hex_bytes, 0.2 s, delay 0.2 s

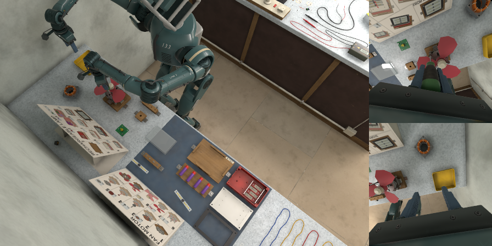R -604 1126 931, 0 100 -1, -76 0 65, 56. L -411 1172 724, 1 100 0, -25 0 97, 29. Base. Camera 1422, 0 92 40, 100 0 0

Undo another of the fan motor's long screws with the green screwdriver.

8008008008008008007E57F57FA7FF80C81625FFDB800800800
